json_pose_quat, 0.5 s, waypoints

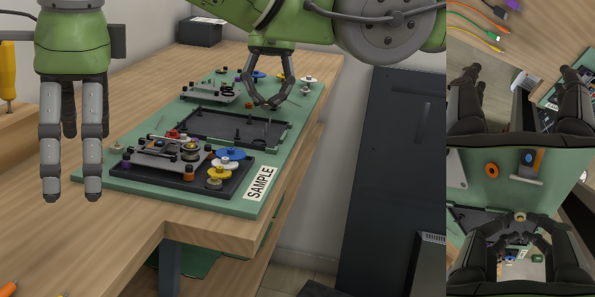R 394 -131 57, -10 33 -94, -96 -29 0, 18, tips 18 -17 146, 18 17 147, -18 10 144, -18 -10 144. L 434 403 143, 0 0 -100, 51 -86 0, 126, tips 18 74 147, 18 -74 147, -18 -74 147, -18 74 147. Base. Camera 120 814 374, 32 -86 -40, -92 -38 6
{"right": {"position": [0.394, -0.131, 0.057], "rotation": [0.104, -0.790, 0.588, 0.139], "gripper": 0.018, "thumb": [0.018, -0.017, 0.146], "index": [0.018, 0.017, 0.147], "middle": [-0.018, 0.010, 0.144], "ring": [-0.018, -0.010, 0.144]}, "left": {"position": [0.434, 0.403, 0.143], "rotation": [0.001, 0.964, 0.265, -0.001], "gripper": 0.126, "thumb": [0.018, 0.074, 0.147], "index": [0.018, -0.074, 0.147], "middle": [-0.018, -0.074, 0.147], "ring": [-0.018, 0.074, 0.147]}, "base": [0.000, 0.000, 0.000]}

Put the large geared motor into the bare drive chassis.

{"right": {"position": [0.367, -0.033, 0.070], "rotation": [0.094, -0.834, 0.524, 0.144], "gripper": 0.003, "thumb": [0.018, -0.012, 0.145], "index": [0.018, 0.010, 0.145]}}
